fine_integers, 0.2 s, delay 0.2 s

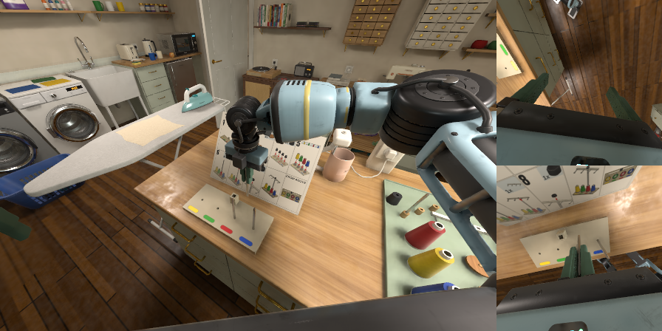R 504 -39 187, -2 -2 -100, -60 -80 2, 7. L 281 396 311, 0 0 -100, -43 90 0, 110. Base. Camera 147 -8 565, 74 -7 -67, -10 -100 0
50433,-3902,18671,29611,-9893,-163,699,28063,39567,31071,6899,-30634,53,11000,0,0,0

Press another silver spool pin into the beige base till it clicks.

51416,5210,15635,29655,-9897,-83,5,28051,39564,31117,6900,-30638,73,11000,3,24,-3
